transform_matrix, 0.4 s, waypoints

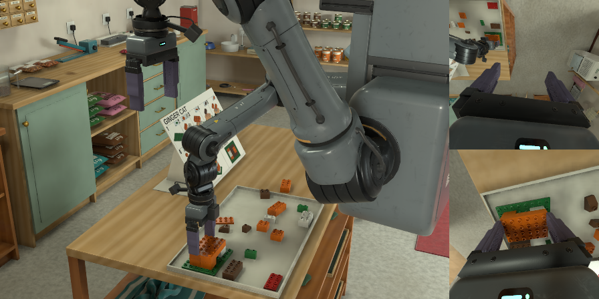R 492 -1 62, -1 0 -100, 15 -99 0, 89. L 440 230 532, 0 0 -100, 0 100 0, 94. Base. Camera -202 997 831, 49 -78 -38, -85 -53 0
right matrix: 0.988 0.153 -0.008 0.492 0.153 -0.988 -0.002 -0.001 -0.008 0.000 -1.000 0.062; gripper: 0.089
left matrix: -1.000 0.000 0.000 0.440 0.000 1.000 0.000 0.230 0.000 0.000 -1.000 0.532; gripper: 0.094
base: 0.000 0.000 0.000

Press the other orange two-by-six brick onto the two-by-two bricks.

right matrix: 0.988 0.153 -0.007 0.492 0.153 -0.988 -0.002 -0.001 -0.007 0.001 -1.000 0.062; gripper: 0.094
left matrix: -1.000 0.000 0.000 0.440 0.000 1.000 0.000 0.230 0.000 0.000 -1.000 0.533
